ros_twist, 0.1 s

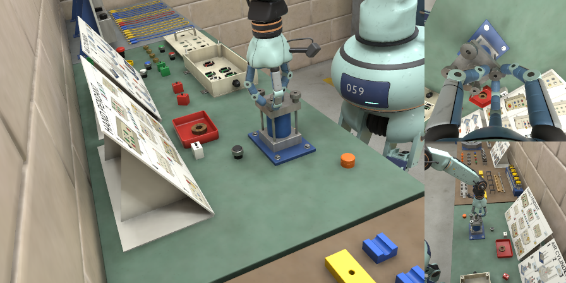R 473 -23 148, 0 0 -100, 99 -10 0, 24, tips 0 -20 146, 18 9 147, -17 11 146. Base. Camera 1046 455 546, -52 -65 -55, -71 69 -15

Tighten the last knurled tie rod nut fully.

twist: {linear: {x: 0.001, y: 0.003, z: 0.000}, angular: {x: 0.06, y: 0.01, z: 0.06}}
gripper: {position: 0.007}
thumb: {thumb_x: 0.000, thumb_y: 0.018, thumb_z: 0.000}
index: {index_x: -0.017, index_y: -0.017, index_z: 0.001}
middle: {middle_x: 0.013, middle_y: -0.004, middle_z: 0.001}
cmd_vel: {linear: {x: 0.000, y: 0.000}, angular: {z: 0.00}}
